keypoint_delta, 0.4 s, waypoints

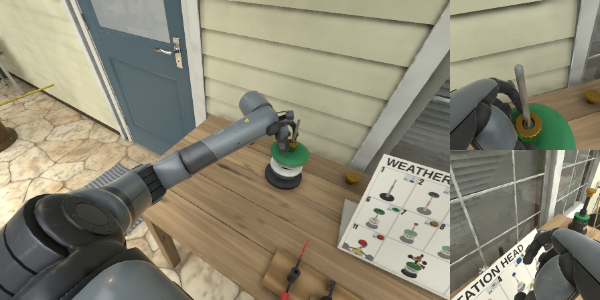R 581 320 172, -1 82 57, 99 9 -12, 25, tips 17 18 108, 26 74 109, 6 44 75, -13 40 67. L 220 484 524, 38 88 -28, -49 -6 -87, 28, tips 18 -16 108, 27 -77 109, 6 -44 74, -13 -41 66. Base. Head 36 44. Camera 1402, 0 69 72, 100 0 0

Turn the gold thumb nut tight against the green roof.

R500500500496500501505501500t500500500i500500500m500500500r500500500 L492501458556499570489499581t499500499i500500500m500500500r500500501 B500500500
